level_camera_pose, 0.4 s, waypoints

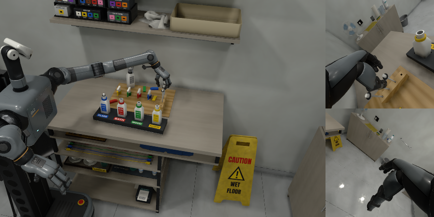R -368 841 646, 0 100 0, 99 0 -16, 96, tips 17 -13 122, 29 106 123, 6 107 125, -18 107 121. L 36 1035 1602, 0 100 1, -90 0 43, 36, tips 17 -20 124, 26 -73 125, 6 -73 125, -13 -40 66. Base. Camera 2051, 2 61 79, 100 -4 0
R408710412500600500599500484096t500500500i500500500m500500500r500500500 L509759651500600501410500543036t500500500i500500500m500500500r500500500 B500500500

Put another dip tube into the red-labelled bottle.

L509761650501600501410501543027t500495500i500504500m500507500r500500499
